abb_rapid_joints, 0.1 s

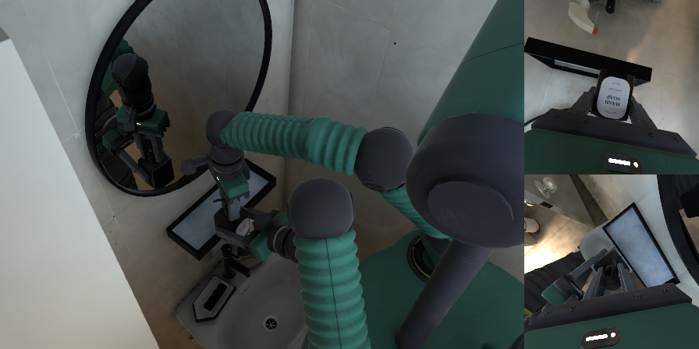R joints -53 33 -44 90 25 67 118, 495 -23 1332, 0 1 -100, 91 -41 0, 28. L joints -35 33 15 136 -126 64 164, 494 -24 1278, 91 0 -42, 0 100 0, 65. Torso joints 941. Base. Camera 53 422 2218, 39 -50 -77, -78 -62 0
T_ROB_R: MoveAbsJ [-53.2,33.4,-44.4,89.8,25.1,66.7,117.9], vmax, fine, tool0;
T_ROB_R: g_MoveTo 28.0;
T_ROB_L: MoveAbsJ [-34.8,33.3,15.0,135.8,-126.5,64.0,164.0], vmax, fine, tool0;
T_ROB_L: g_MoveTo 65.4;
Set_torso [940.6];
Set_base [0.0,0.0,0.0];

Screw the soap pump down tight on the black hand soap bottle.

T_ROB_R: MoveAbsJ [-54.2,33.4,-45.8,90.5,25.9,66.1,142.2], vmax, fine, tool0;
T_ROB_R: g_MoveTo 0.4;
T_ROB_L: MoveAbsJ [-34.8,33.1,15.1,136.2,-126.4,64.3,164.5], vmax, fine, tool0;
T_ROB_L: g_MoveTo 55.4;
Set_base [-0.2,0.0,0.0];
